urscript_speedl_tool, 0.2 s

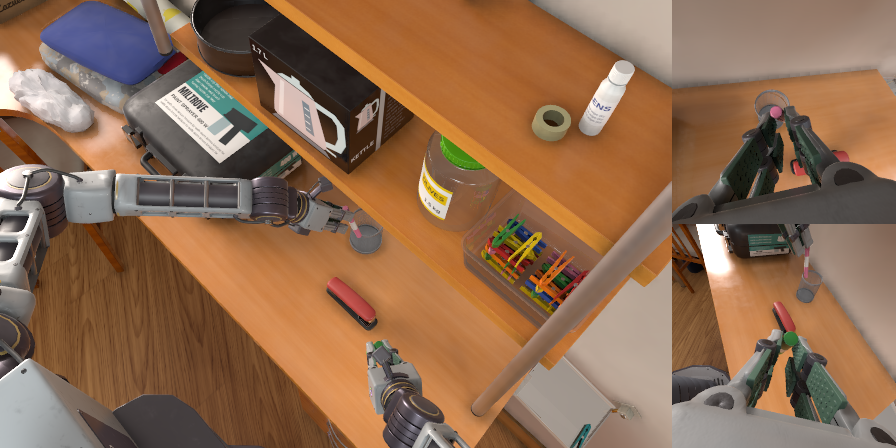R 76 1097 322, -15 72 67, 98 6 17, 16. L 2 1130 637, 58 78 25, 69 -29 -67, 14. Camera 2095, 0 87 48, 100 1 0

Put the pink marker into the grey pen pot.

speedl(in_tool([0.000, 0.000, 0.000, 0.00, 0.00, 0.00]), a=5) # right
rq_move(235) # right
speedl(in_tool([0.092, -0.001, 0.072, 0.18, 0.35, 0.65]), a=5) # left
rq_move(254) # left
